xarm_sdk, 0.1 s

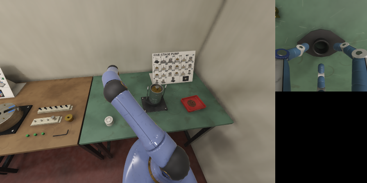R 606 220 930, 0 0 -100, 52 86 1, 66, tips 0 -41 147, 36 20 146, -36 21 146. Base. Head -9 49. Camera 17 140 1617, 65 -10 -75, -15 -99 0
arm.set_servo_cartesian([606.4, 220.0, 930.1, 179.7, 0.0, 148.9])
arm.set_gripper_position(396)
arm.move_thumb(0.0, -40.9, 146.7)
arm.move_index(35.6, 20.4, 146.2)
arm.move_middle(-35.7, 20.9, 146.4)
base.move(0.0, 0.0, 0.0)
head.move(-8.5, 48.7)

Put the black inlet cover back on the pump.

arm.set_servo_cartesian([606.4, 220.1, 918.9, 179.7, 0.0, 149.4])
arm.set_gripper_position(397)
arm.move_thumb(0.0, -41.2, 146.6)
arm.move_index(36.0, 19.9, 146.1)
arm.move_middle(-35.8, 20.8, 146.3)
